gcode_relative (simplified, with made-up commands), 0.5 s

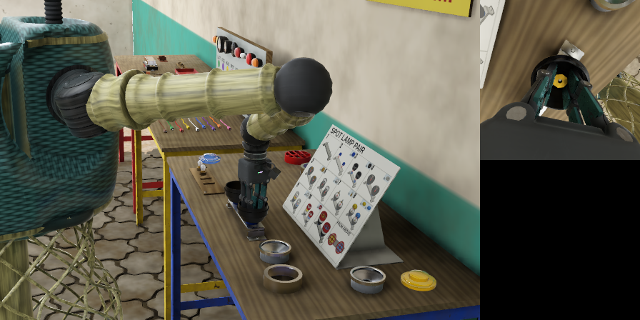R 524 -214 73, 0 1 -100, -100 -5 0, 22. Base. Camera -314 -1633 751, 46 83 -31, 88 -48 3

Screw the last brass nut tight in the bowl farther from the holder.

G91 G1 X-2.8 Y0.4 Z3.7 A0.0 B0.0 C7.4 S37.0
